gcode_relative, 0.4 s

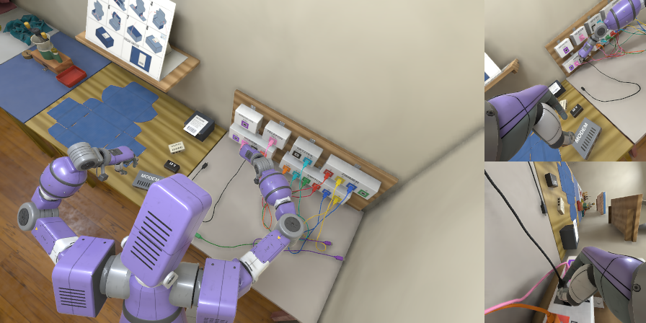R 724 -248 95, 65 -24 -72, 38 92 3, 3, tips 16 34 124, 16 59 125, 7 45 63, -10 43 56. L 458 220 264, 0 -1 -100, -82 57 -1, 15, tips 15 -25 124, 15 -68 125, 6 -43 75, -10 -40 67. Base. Camera -22 -173 1251, 51 -3 -86, 11 -99 10

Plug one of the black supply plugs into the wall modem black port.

T1 G91 G1 X5.7 Y-5.9 Z0.4 A0.0 B0.0 C0.0 S0.0
T1 M100 (thumb) -0.5 4.0 -2.5
T1 M100 (index) 0.4 -3.6 -2.6
T2 G91 G1 X0.0 Y0.0 Z0.0 A0.0 B0.0 C0.0 S15.7
